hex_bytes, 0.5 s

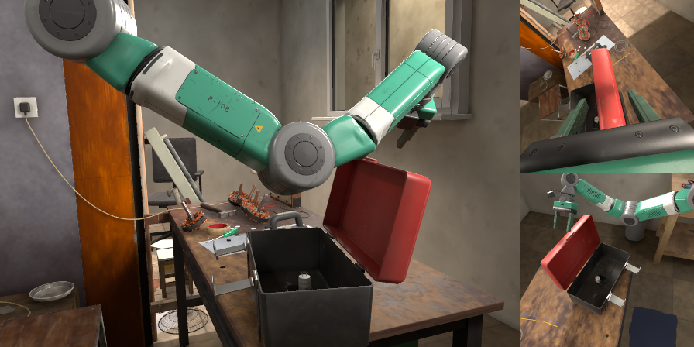R 275 57 902, -22 69 69, 97 21 10, 72. Base. Camera 429, 0 14 99, 100 3 0

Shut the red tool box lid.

60B77E9FC7B68057B2596800800800
